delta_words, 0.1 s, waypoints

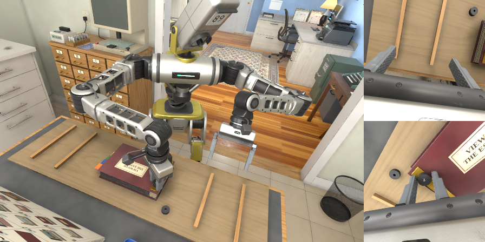R -34 561 415, 0 100 0, -55 0 84, 31. L 202 498 468, -16 90 -41, -93 0 36, 110. Base. Camera 626, 5 59 80, 100 -9 0

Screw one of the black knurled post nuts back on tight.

R down 4 tipaway 0 L left 1 down 1 tipaway 0 B500500500
